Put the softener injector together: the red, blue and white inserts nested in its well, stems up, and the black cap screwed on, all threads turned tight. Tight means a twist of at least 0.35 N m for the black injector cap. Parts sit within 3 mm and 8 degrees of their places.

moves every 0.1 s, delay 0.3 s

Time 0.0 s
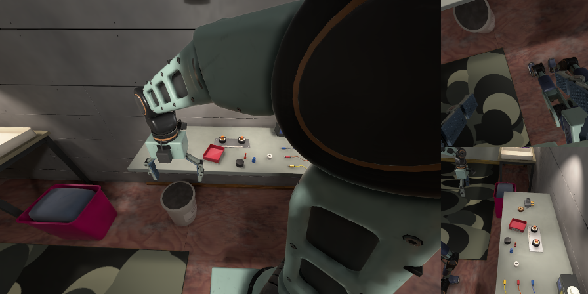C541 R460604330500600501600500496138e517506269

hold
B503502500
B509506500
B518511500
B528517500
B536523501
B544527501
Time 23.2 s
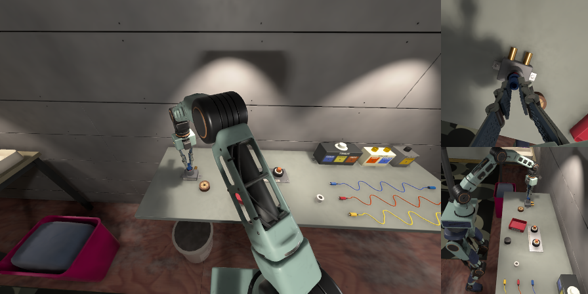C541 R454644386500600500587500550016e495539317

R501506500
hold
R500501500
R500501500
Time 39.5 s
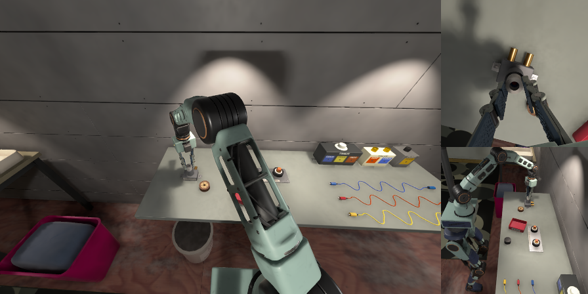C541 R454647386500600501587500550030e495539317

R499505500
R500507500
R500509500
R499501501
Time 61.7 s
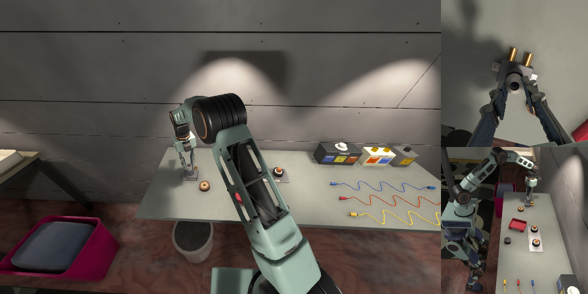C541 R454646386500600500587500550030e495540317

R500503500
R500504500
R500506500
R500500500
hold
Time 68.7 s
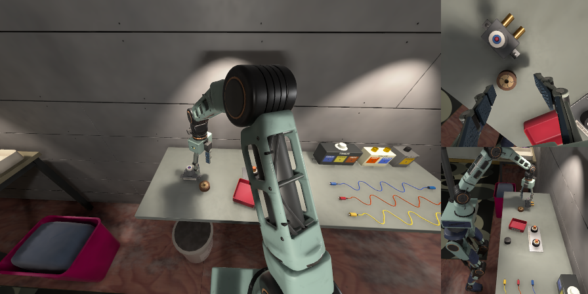C541 R478639375500600501551500586076e512523308

R551500478500487500500
R550499478499487499500
R549500478499487499500
R549500478500487500500
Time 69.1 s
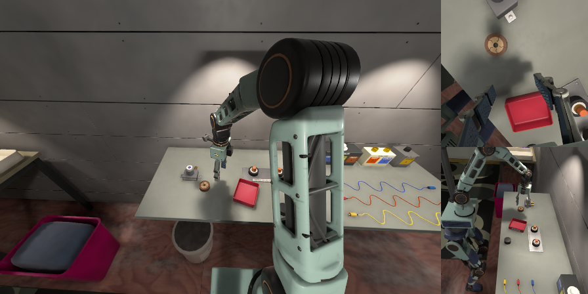C541 R503639364499600501531499595076e526514296

R551500478500487500500
R550500479499487499500
R549502479499487499500
R550504478500486499500
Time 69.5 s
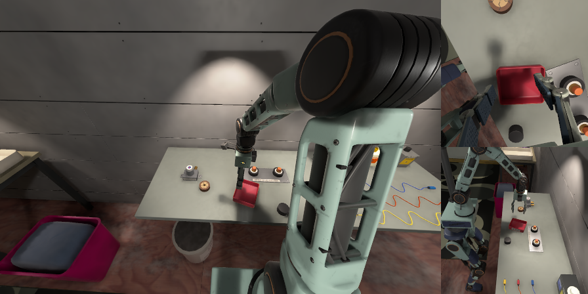C541 R522639355499600501514499599076e532511289

R550506478500485499500
R548510479500485500500
R546516480500484500500
R541525482500483499500
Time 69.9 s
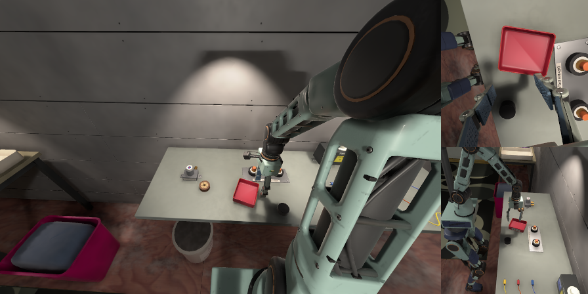C541 R544640345500600500493500600076e538508282

R532532486500484499500
R520530492500488499500
R507521497500493499500
R500511499
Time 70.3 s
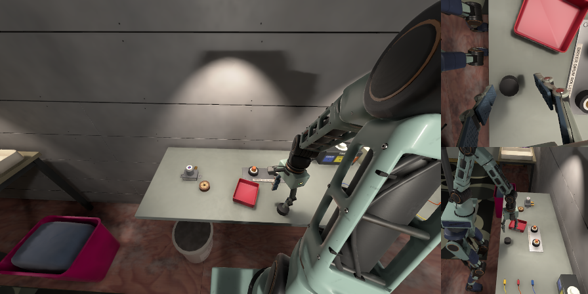C541 R564647336499600501470499595076e546509283

R500503500500499499500
hold
hold
R502503500500500500490
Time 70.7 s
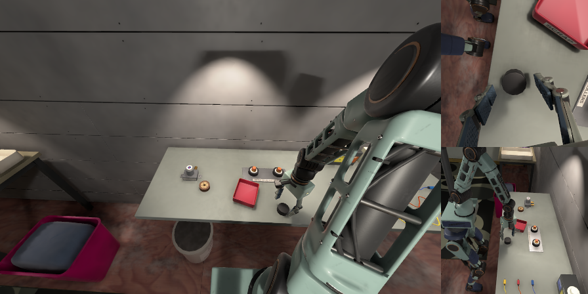C541 R569657334500600500458500591076e552513289

R505507500
R504512500
R502515500
R501514500
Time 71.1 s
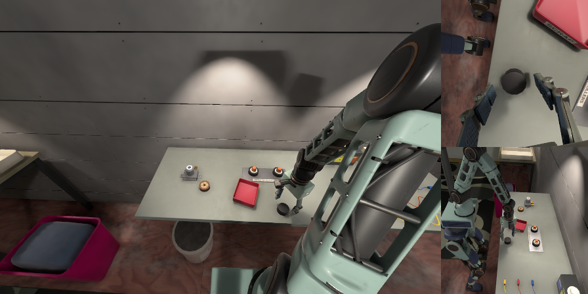C541 R570657334500600500458500591075e553513289

R500511500
R500506500
hold
hold
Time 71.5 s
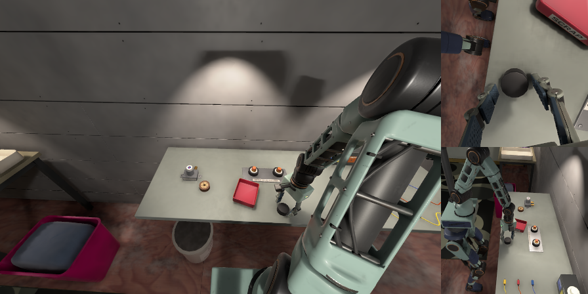C541 R571664334500600500458500591066e556517294

R500500500500500500471
hold
hold
hold
hold
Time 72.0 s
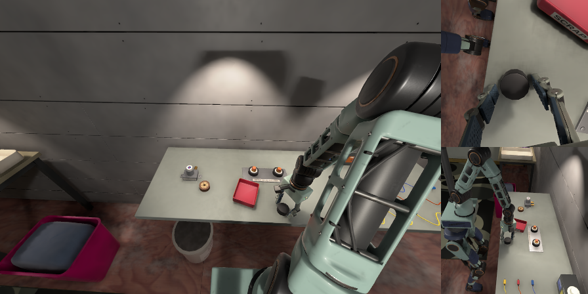C541 R571665334500600500458500591063e556517294

hold
hold
hold
hold
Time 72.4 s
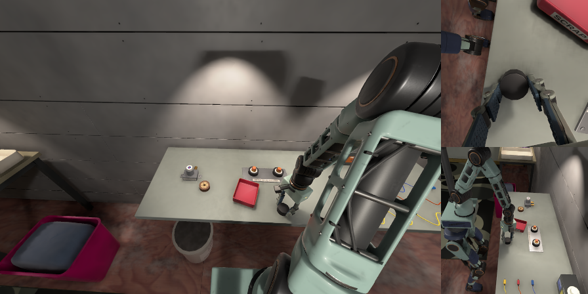C541 R571665334500600500458500591050e556517294

hold
R500492500500498500500
R499482500500494500500
R495470501500489500500
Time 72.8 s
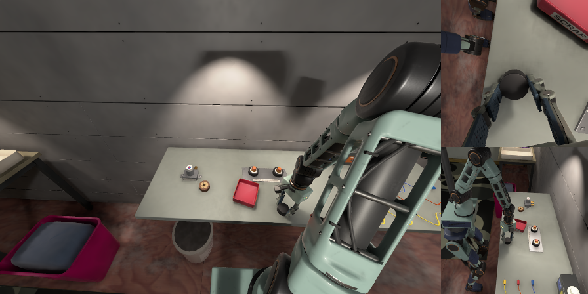C541 R571665334500600500458500591050e556517294

R490463504500485500500
R483465507499483500500
R476471509499482500500
R469477512500481500500
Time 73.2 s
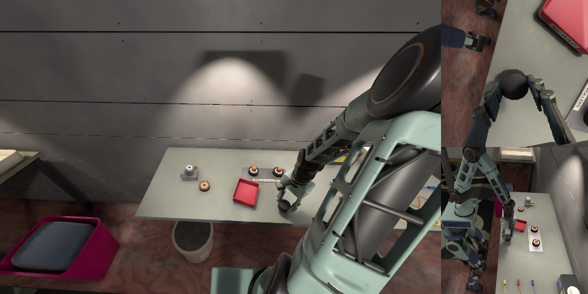C541 R569653335500600501444500583050e551512285

R466482513500482501500
R463485515500482501500
R459488516500481501500
R456491516500482501500
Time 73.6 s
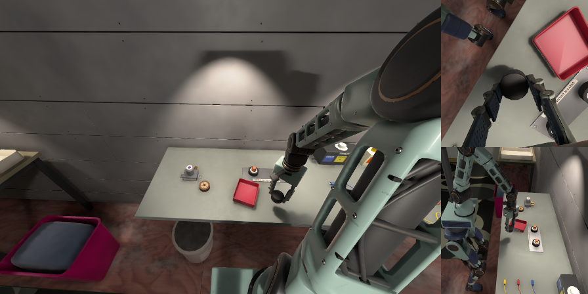C541 R558643339501600500426501567050e546509280

R455493517500482501500
R454495518500482500500
R452497518500482500500
R451498519500482501500
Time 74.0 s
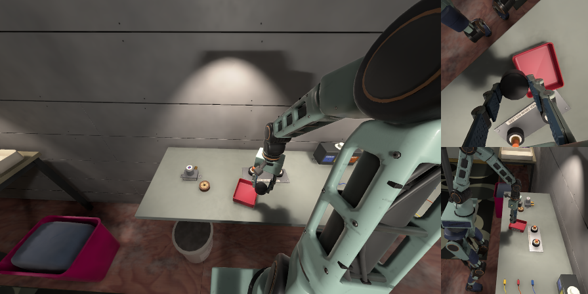C541 R537637347500600500409500540050e540508282

R451499519500483501500
R451499519501483501500e489509523
R450500519501483501500e487510523
R450500519500483501500
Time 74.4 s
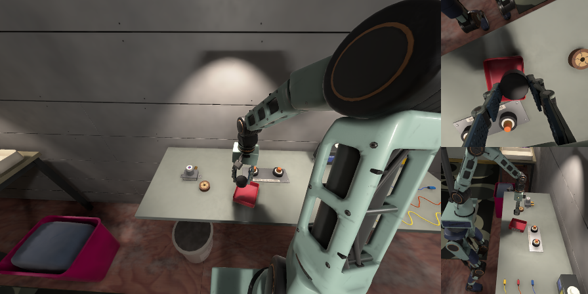C541 R518636355501600499401501517050e538511288

R451500519500483501500
R451500519501482501500
R451500518501483501500
R450500519501483500500
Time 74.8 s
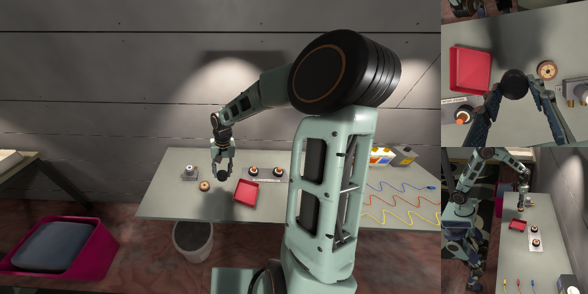C541 R493636364500600499401500487050e532518303

R451501519500483500500
R454505517500482501500
R462510515501484501500
R476512509501488501500
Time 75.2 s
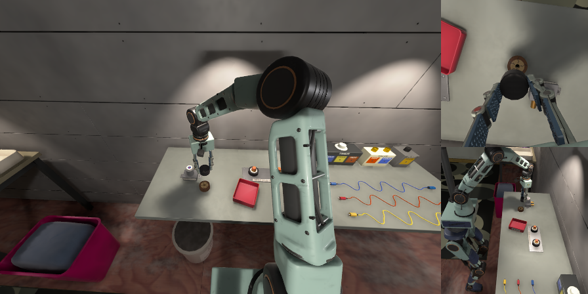C541 R474636372501600500407501464050e526524312

R488512504501492501500
R497507502501496501500
hold
hold
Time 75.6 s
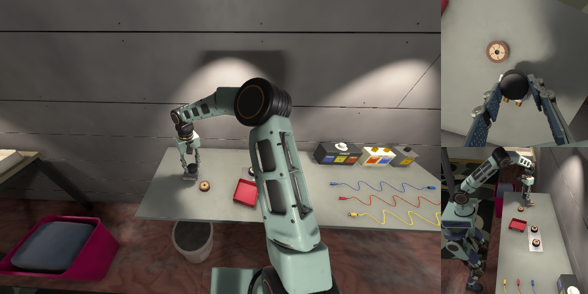C541 R460641377501600500417500444050e517535322

R496500506
R491500514
R487503519
R487506519
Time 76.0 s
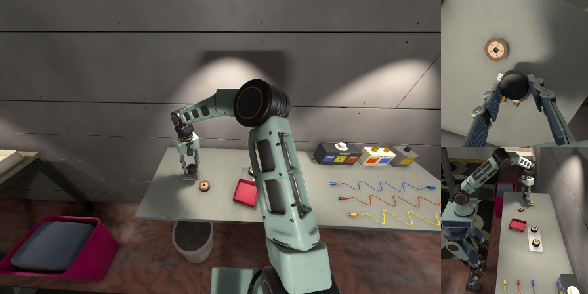C541 R459642378500600500418500443050e517535322

R491509512
R497511505
R500509501
R501507500
